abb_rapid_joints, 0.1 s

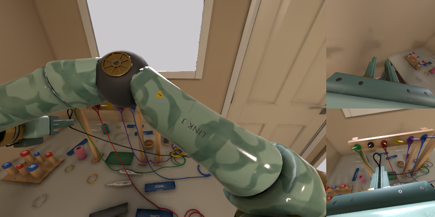R joints 133 -14 -120 68 -146 129 64, 591 -33 352, 58 -67 -46, -72 -69 10, 3. L joints 133 109 -101 120 -131 62 8, 470 554 346, 89 16 -42, 17 -99 -1, 24. Torso joints 284. Base. Head -42 26. Camera 156 -62 551, 66 -61 -44, -67 -74 0
T_ROB_R: MoveAbsJ [132.8,-13.8,-119.6,68.2,-145.8,129.1,64.1], vmax, fine, tool0;
T_ROB_R: g_MoveTo 3.2;
T_ROB_L: MoveAbsJ [133.5,109.1,-100.6,119.6,-130.5,62.3,7.7], vmax, fine, tool0;
T_ROB_L: g_MoveTo 24.4;
Set_torso [283.6];
Set_base [0.0,0.0,0.0];
Set_head [-42.4,25.8];

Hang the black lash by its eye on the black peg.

T_ROB_R: MoveAbsJ [130.4,-16.1,-120.5,59.7,-148.5,125.5,65.8], vmax, fine, tool0;
T_ROB_R: g_MoveTo 0.3;
T_ROB_L: MoveAbsJ [133.5,109.1,-100.6,119.8,-130.6,62.4,7.8], vmax, fine, tool0;
